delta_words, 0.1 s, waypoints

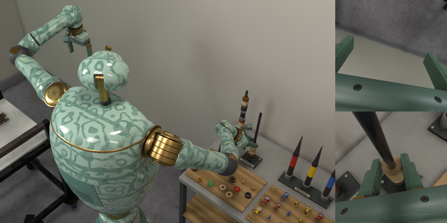R 400 1405 1234, 76 63 17, 22 -1 -98, 30. L -427 1057 1503, 0 100 0, -84 0 54, 110. Base. Camera 1536, -1 69 72, 100 1 0

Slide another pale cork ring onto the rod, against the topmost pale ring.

R down 8 tipleft 1 close 9 L right 2 away 1 tipaway 0 B500500501
